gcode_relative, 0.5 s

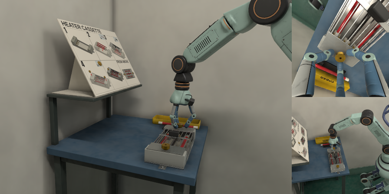R 471 -144 68, 0 0 -100, 98 20 0, 36, tips 0 -26 147, 22 13 147, -23 13 147. Base. Camera 215 718 345, 43 -88 -18, -90 -44 3

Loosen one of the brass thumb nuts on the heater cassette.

G91 G1 X0.0 Y0.0 Z0.5 A-0.1 B0.0 C-63.7 S36.2
